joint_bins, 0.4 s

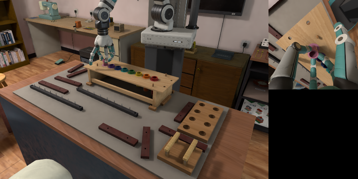R joints 35 18 124 0 38 -111, 412 -243 153, 0 0 -100, 23 97 0, 25, tips 0 -20 144, 90 -29 145, 11 17 145, -12 17 145, -89 -29 145. Torso joints 711. Base. Camera 1354 310 571, -81 -32 -50, -36 93 0

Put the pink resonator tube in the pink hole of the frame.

128 130 128 128 126 128 17 128 128 128 128 128 128 128 128 128 128 128 128 128 128 128 128 128 128 128
